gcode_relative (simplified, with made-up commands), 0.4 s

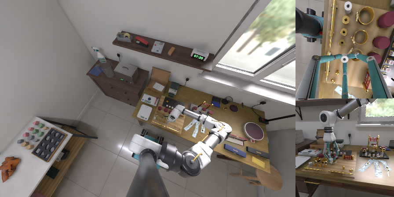R 367 -116 68, 0 0 -100, 94 -33 0, 18, tips 0 -16 198, 13 8 199, -13 8 198. Base. Camera 32 16 1256, 39 17 -91, 38 -92 0

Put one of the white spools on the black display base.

G91 G1 X89.7 Y-28.7 Z20.4 A0.0 B0.0 C0.0 S3.5
M100 (index) 1.2 -0.8 0.9
M100 (middle) -0.8 -1.1 0.0
